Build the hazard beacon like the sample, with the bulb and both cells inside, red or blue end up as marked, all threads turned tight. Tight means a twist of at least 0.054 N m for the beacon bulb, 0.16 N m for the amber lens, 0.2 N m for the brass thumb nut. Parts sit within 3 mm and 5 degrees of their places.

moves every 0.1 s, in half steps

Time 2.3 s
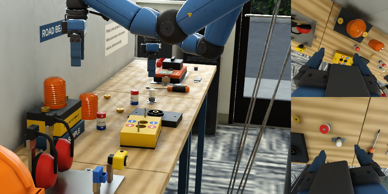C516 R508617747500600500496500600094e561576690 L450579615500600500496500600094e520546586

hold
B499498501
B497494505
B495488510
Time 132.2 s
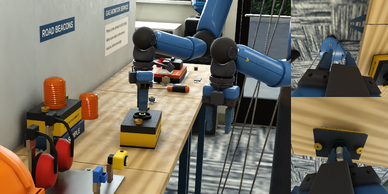C516 R500621635500600500495500600023e555574692 L555619580500600500409500541043e621583619

R501504503500610500500
R501504503500610500500
R502504501500610500500
R502504501500610500500
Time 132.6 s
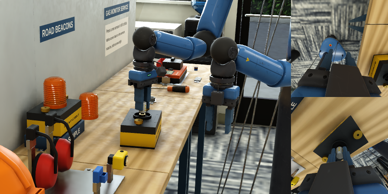C516 R500621635500600500570500571023e555574692 L555619580500600500409500541043e621583619

R502504501500610500500
R502504501500610500500
R502504501500610500500
R502504501500612500500
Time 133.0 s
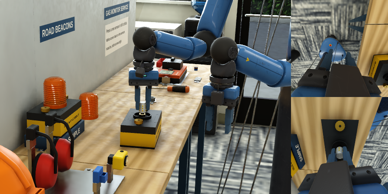C516 R500621636500600500600500506023e555575692 L555619580500600500409500541043e621583619

R502504501500604500510
R502502501500564500500
R500502500500522500500
hold
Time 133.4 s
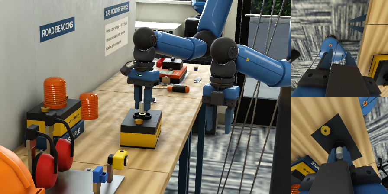C516 R501621636500600500586500449025e556575692 L555619580500600500409500541043e621583619

hold
hold
R502500501500494500500
R502500501500456500500
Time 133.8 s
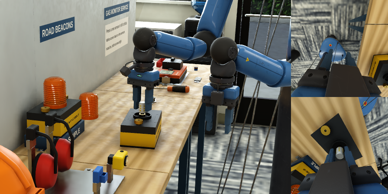C516 R501622636500600500587500450033e556575692 L555619580500600500409500541043e621583619

R500500500500416500500
R500498500500398500500
R500498500500396500500
R500500500500396500500
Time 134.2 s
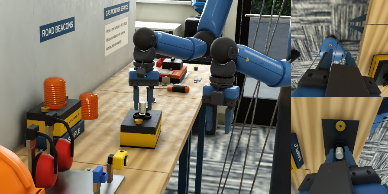C516 R501622636500600500598500519033e556575692 L555619580500600500409500541043e621583619

R500500500500396500500
R500498500500394500500
R500498500500394500500
R500500500500396500500
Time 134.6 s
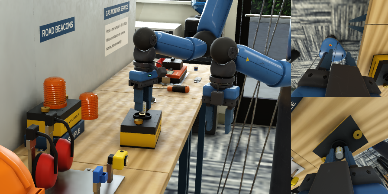C516 R501621636500600500554500584033e556575692 L555619580500600500409500541043e621583619

R500500500500396500500
R500500500500396500500
R500498500500396500500
R500498500500394500500
